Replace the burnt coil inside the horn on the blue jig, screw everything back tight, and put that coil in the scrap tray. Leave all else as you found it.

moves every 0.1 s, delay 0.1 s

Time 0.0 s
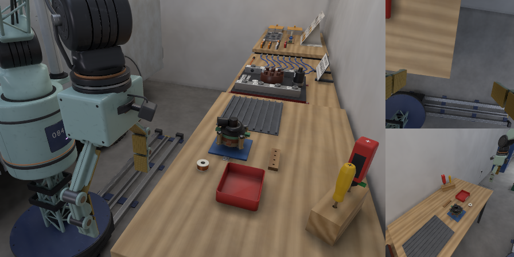C529 R464595351500600500466500406176e406438424

hold
R500498500
R500494500e500494500
R500488500e500487500
R500482500e500481500
R500478500e499479500
R500473500e498476502
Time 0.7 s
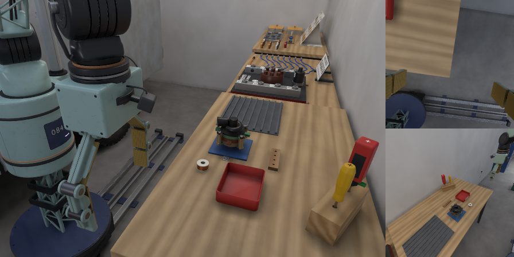C529 R464589351500600500466500406176e406431424

R500475500e499477501
R500476500e500478500
R500479500e500479500
R500480500e500479500
R500480500e500479500
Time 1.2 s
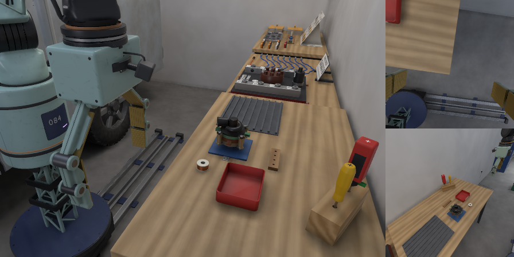C529 R464576351500600500466500406176e406419424

R500479500e500479500
R499479500e500479500
R500480500e500479500
R500480500e501479499
R500478500e500478500
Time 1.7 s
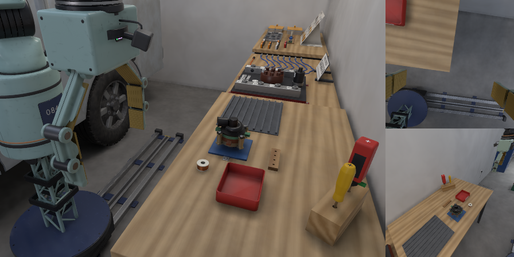C529 R464566351500600500466500406176e406408424

R500477500e500478500
R500479500e500479500
R500480500e500479500
R500480500e500479500
R500482500e501480499
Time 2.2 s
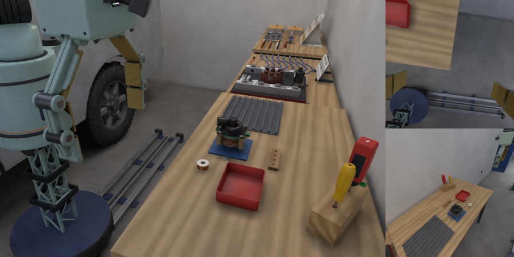C529 R464554351500600500466500406176e406396424

R500487500e502483498
R500494500e502491498
hold
hold
hold
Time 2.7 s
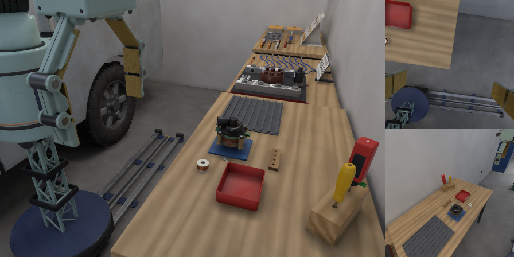C529 R464550351500600500466500406176e406392423

hold
R501499500500500500460
R506500501500500500460
R514501503500500500460
R527504506500500500460
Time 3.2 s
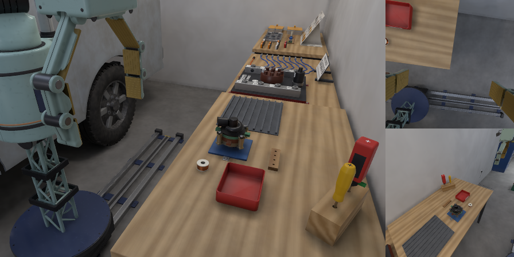C529 R465550351500600500466500406156e408393424

R539506508500500500460
R548507510500500500460
R552508511500500500460
R553508511500500499473
R555508511
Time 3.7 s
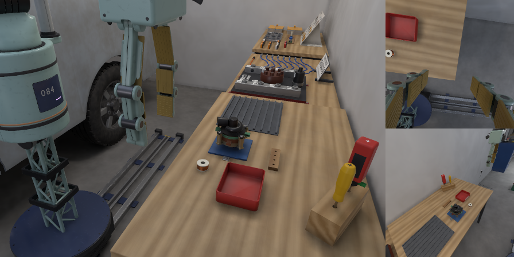C529 R488553356499600501466500406084e423402424

R555508511
R554507511
R554508511
R554508512
R554508511
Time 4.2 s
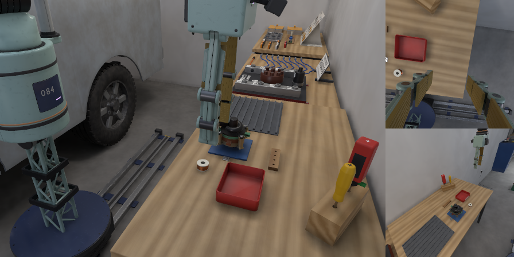C529 R516557361499600501466500406079e440416426

R554508511499500498500
R554509511
R554509511
R550508510
R544507508
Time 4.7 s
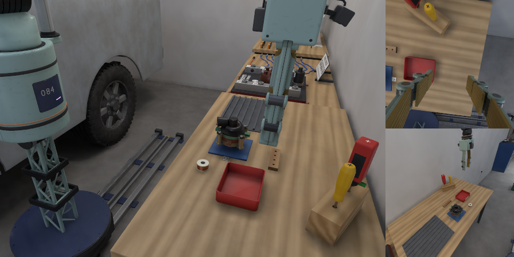C529 R545561367498600501466500406079e457435429

R532505506
R521503503
R509501501
hold
hold
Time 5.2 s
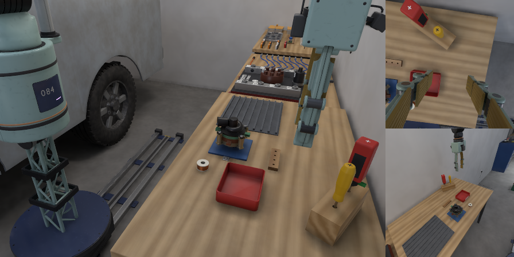C529 R557563369499600500466500406079e462443430

hold
hold
R501500501
R501500502 B500498500
R501500503 B500497500
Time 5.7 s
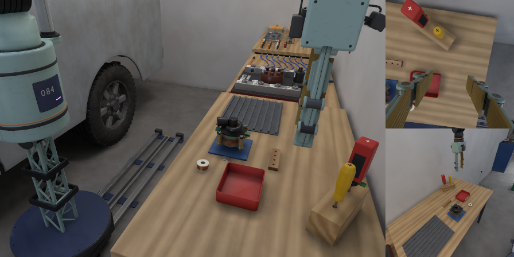C529 R557563369500600500466500406079e462442430

R501500503 B500496500
R502500505 B500495500
R503500507 B500493500
R502500507 B500492500
R502499507 B500492500
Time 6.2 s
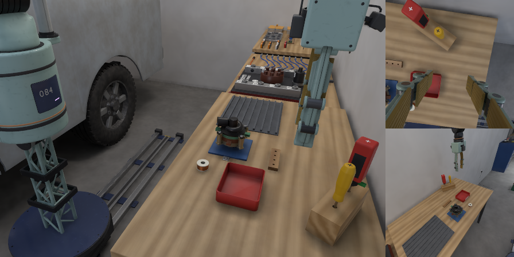C529 R557563370500600500466500406079e462441429

R503499509 B500491500
R504500510 B500489500
R504500511 B500488500
R504500512 B500487500
R505499513 B500487500
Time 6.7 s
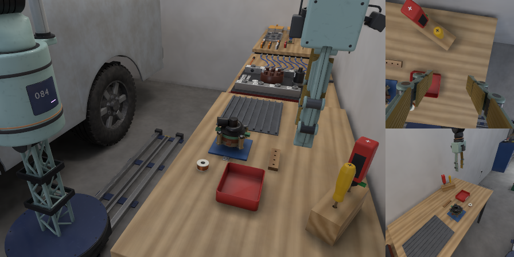C529 R557563369500600500466500406079e461439426

R505500513 B500486500
R505501513 B500486500
R505500515 B500485500
R505500516 B500484500
R505500516 B500483500
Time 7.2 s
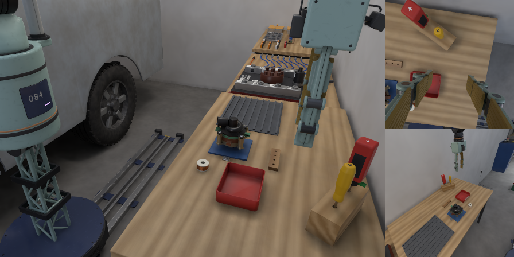C529 R557563370500600500466500406079e460438423

R505500515 B500483500
R506500516 B500483500
R506500517 B500483500
R506500517 B500482500
R506500517 B500482500
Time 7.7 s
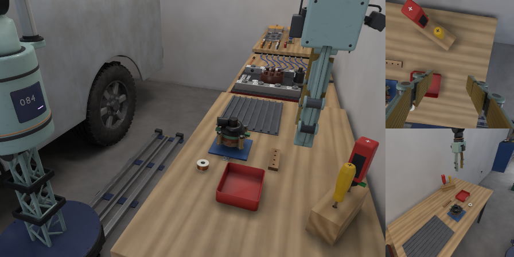C529 R557563370500600500466500406079e458437420

R506500516 B500482500
R506500516 B500483500
R506499517 B500483500
R506499517 B500483500
R506500516 B500483500
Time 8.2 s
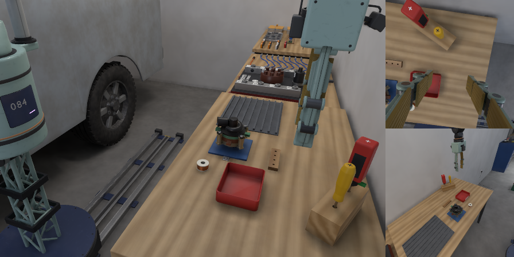C529 R557563370500600500466500406079e457436417

R505500515 B500483500
R505500515 B500484500
R505500515 B500485500
R505500515 B500485500
R505500513 B500486500
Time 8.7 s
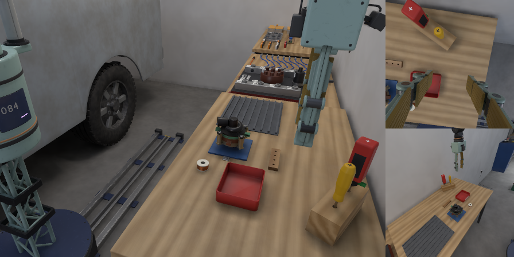C529 R557563370500600500466500406079e456435413

R504500512 B500486500
R504501512 B500487500
R504500511 B500488500
R504500510 B500490500
R503500510 B500491500
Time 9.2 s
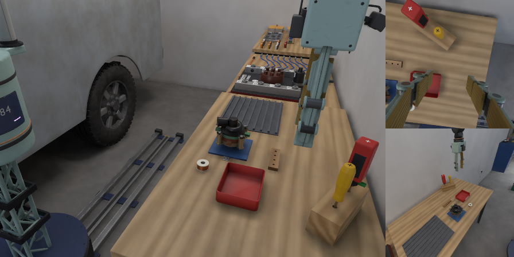C529 R557563369500600500466500406079e455435410

R503500508 B500491500
R502499507 B500492500
R502500505 B500493500
R502501506 B500495500
R502500504 B500496500
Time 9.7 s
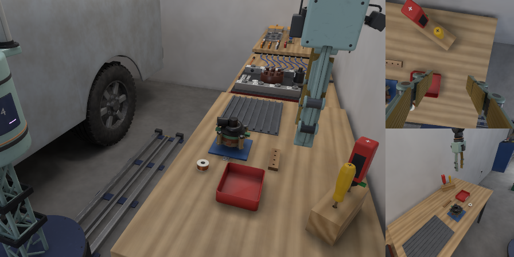C529 R557563369500600500466500406079e454435408

R501500503 B500497500
hold
R500500501
hold
hold
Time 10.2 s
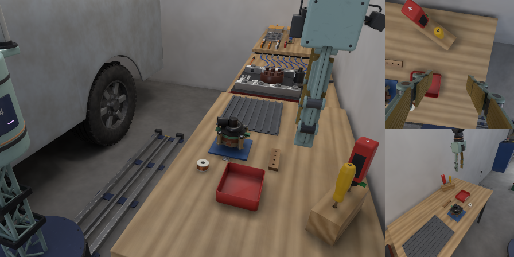C529 R557563370500600500466500406079e454435408

hold
R502500501500498499491
R505500501499496498500
R509501502499492496500
R514501503499489495500
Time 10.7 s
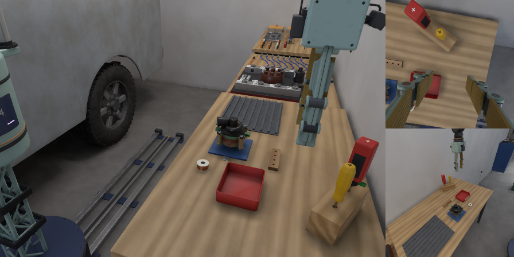C529 R558563370502600499470500405071e454434408

R516501504498486493500
R519501505498484492500
R519501505499484491500
R519502504500484491500
R519502504500484491500
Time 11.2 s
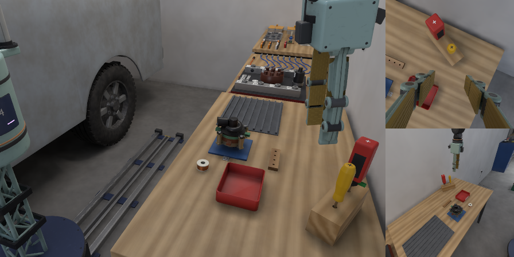C529 R569564373516599500499500400070e453433409

R519500504501484490500
R519501504502483490500
R519502504502483491500
R519502505503484491500
R520502506503484491500
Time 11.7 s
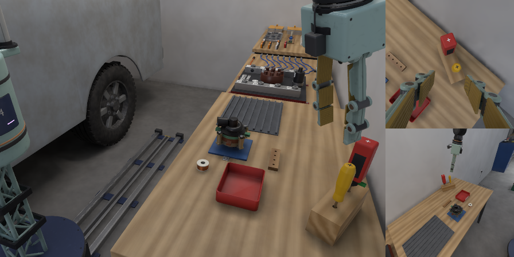C529 R579565375529595509529500404070e454436406

R519500504504484491500
R519500504504484491500
R519502504505484492500
R519502505506484492500
R518501505506485492500
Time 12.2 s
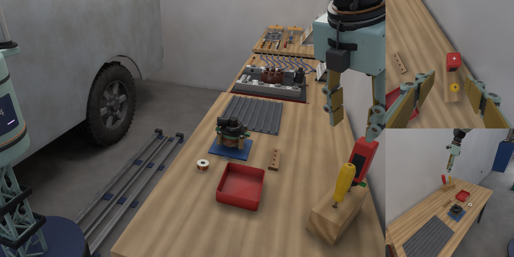C529 R588565377536591522553500415070e456443401

R515501504505487493500
R510501503504490495500
R507501502503494497500
R504500501502497498500
hold
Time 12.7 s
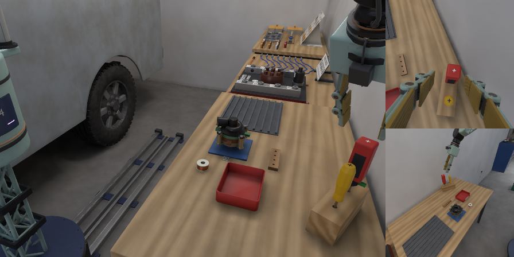C529 R594565379537586535568500427070e460457395

hold
hold
R501506499
R502513498500501500492
R506525498
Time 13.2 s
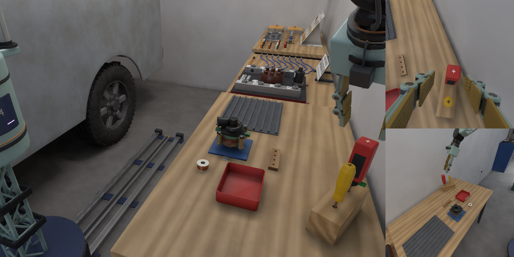C529 R594568379537586535568500427070e460458395

R509534500
R514541506
R518544513
R518541516
R516535514
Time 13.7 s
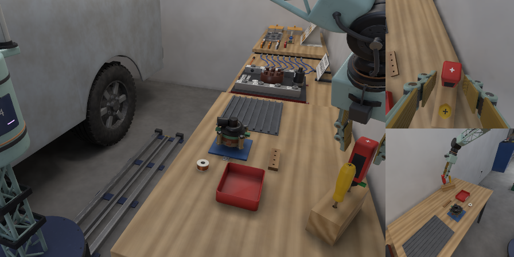C529 R601588383536586535568501427062e467478396

R511524509
R507514506
R503506504
hold
R500500500
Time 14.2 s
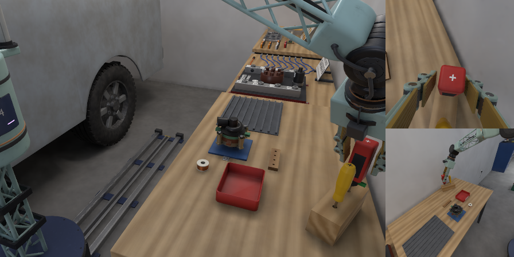C529 R605595386537586535568500427062e469485398

R500500499500501499460
R501500500500500500460
R500499500500500500460
hold
R500500500500500500460
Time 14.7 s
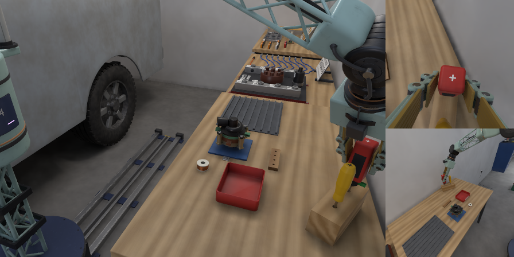C529 R605596386538586535568500426041e469484398

R500499500500500500460
R500499500500500500490
R500499500500500500490
R500499500500500500490
R500499500
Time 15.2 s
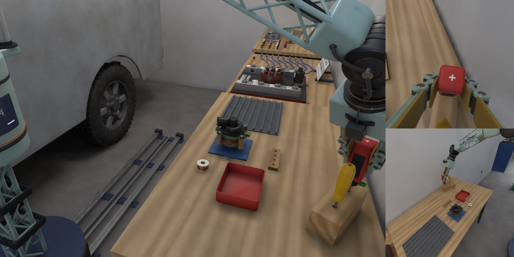C529 R605596386538586535568500426041e469485398

hold
hold
hold
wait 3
R500498500
hold
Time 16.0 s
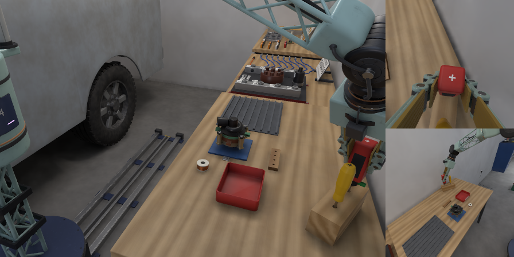C529 R605596386538586535568500426041e469484398

hold
hold
R500493500
R500485499
R500471499
R499462500
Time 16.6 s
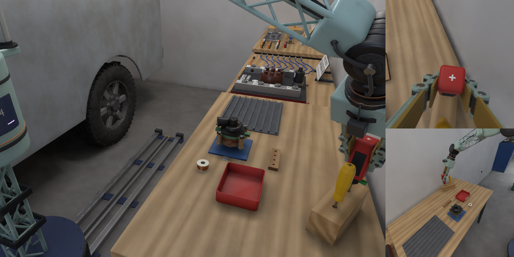C529 R605593386538586535568500426041e469483398

R497457501
R494458504
R484470512
R474483520
R464490527
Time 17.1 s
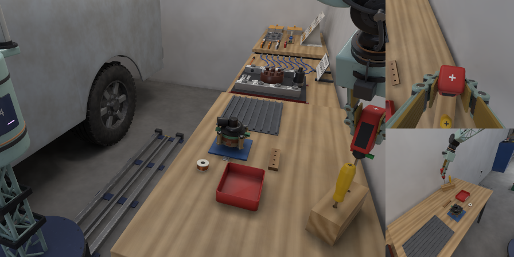C529 R601573389539585535568499426041e463459401

R459491530
R457492532
R457494534
R457494534
R457493534
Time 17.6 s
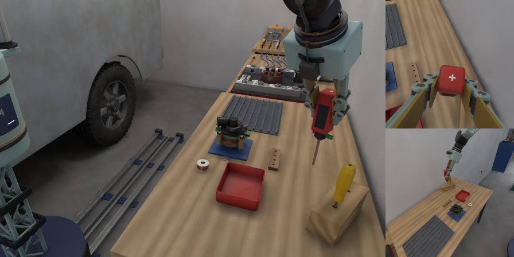C529 R579570405541585534567498426041e452430411

R457493534
R457493534
R458493535
R458494535
R457494534
